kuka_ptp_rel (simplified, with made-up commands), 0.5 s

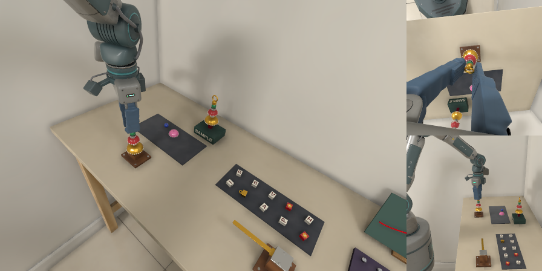R joints -20 21 110 2 48 50, 495 176 129, 1 3 -100, 52 85 3, 19. Torso joints 81. Camera 192 -191 503, 67 32 -66, 51 -86 10

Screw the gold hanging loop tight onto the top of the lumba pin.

PTP_REL {A1 0.32, A2 -0.27, A3 0.46, A4 -2.07, A5 -0.99, A6 61.51}
GRIP(14.3)
